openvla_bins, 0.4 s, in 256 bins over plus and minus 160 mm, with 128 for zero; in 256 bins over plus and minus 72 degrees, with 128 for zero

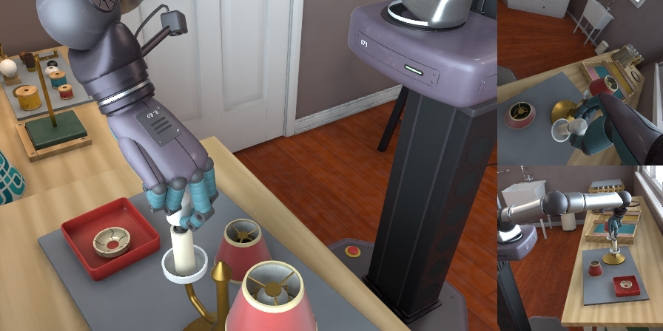R -81 47 570, -9 74 67, 79 46 -40, 26, tips 15 25 125, 24 66 125, 5 66 125, -10 43 56, -22 41 51. Base. Camera 608, 0 -80 -60

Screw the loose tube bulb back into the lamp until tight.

127 128 128 128 74 90 102 128 125 128 127 133 128 129 132 128 128 127 134 129 126 133 128 128 128
